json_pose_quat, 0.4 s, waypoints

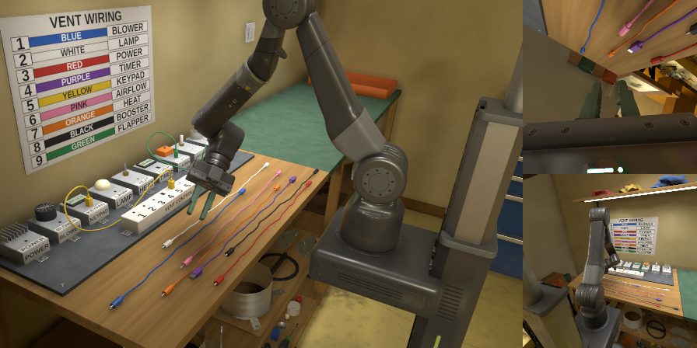R 445 191 131, -9 79 -60, -80 -42 -43, 23. Base. Camera -54 988 695, 35 -83 -43, -90 -42 7
{"arm": {"position": [0.445, 0.191, 0.131], "rotation": [0.378, -0.808, 0.384, 0.236], "gripper": 0.023}, "base": [0.000, 0.000, 0.000]}

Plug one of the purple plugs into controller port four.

{"arm": {"position": [0.413, 0.197, 0.081], "rotation": [0.347, -0.683, 0.566, 0.304]}}
